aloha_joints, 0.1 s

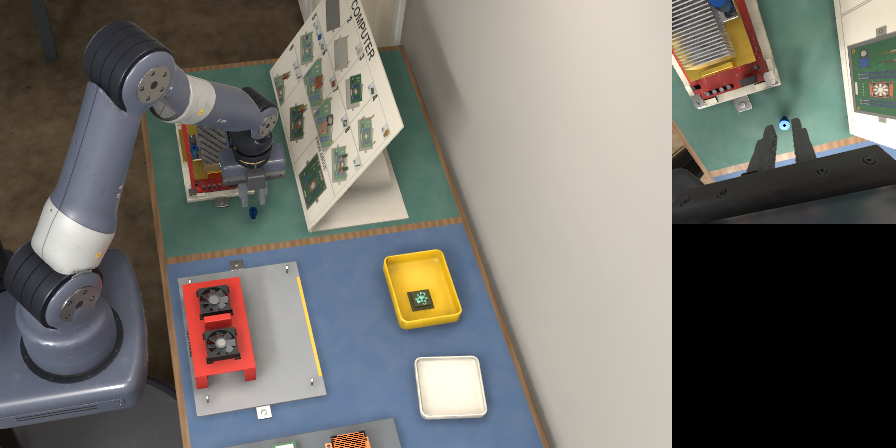R joints -35 36 98 0 46 -55, 396 236 872, 0 0 -100, 100 0 0, 22. Torso joints 484. Base. Camera 236 -845 2269, 17 57 -80, 98 -21 6
[-0.613, 0.629, 1.711, -0.002, 0.804, -0.961, 0.20, 0.484, 0.000, 0.000, 0.000]

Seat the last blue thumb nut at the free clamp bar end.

[-0.613, 0.633, 1.712, -0.003, 0.799, -0.960, 0.20, 0.484, 0.000, 0.000, 0.000]
